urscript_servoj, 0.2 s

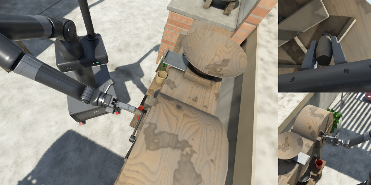R joints 38 52 55 124 127 49 93, 633 235 967, 61 79 3, 18 -18 97, 30. Camera 852 141 1540, -44 23 -87, 33 94 8
servoj([0.6627, 0.9127, 0.9586, 2.1698, 2.2241, 0.8573, 1.6262])
rq_move(186)

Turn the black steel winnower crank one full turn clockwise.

servoj([0.7594, 0.9524, 1.0518, 2.1204, 2.1848, 0.7853, 1.9202])
rq_move(198)
